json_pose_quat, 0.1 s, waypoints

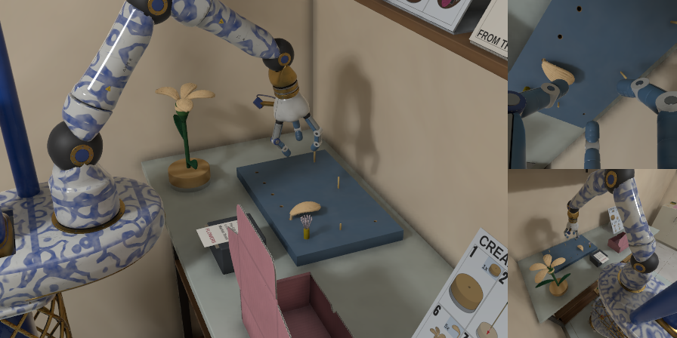R 593 60 204, 22 3 -98, 96 17 22, 60, tips 0 -38 147, 33 19 147, -33 19 146. Base. Camera 23 -1288 958, 27 83 -49, 94 -34 -4
{"arm": {"position": [0.593, 0.060, 0.204], "rotation": [0.075, 0.639, 0.761, 0.083], "gripper": 0.060, "thumb": [0.000, -0.038, 0.147], "index": [0.033, 0.019, 0.147], "middle": [-0.033, 0.019, 0.146]}, "base": [0.000, 0.000, 0.000]}

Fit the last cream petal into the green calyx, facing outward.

{"arm": {"position": [0.578, 0.014, 0.166], "rotation": [-0.006, 0.685, 0.728, -0.002], "middle": [-0.033, 0.020, 0.146]}}
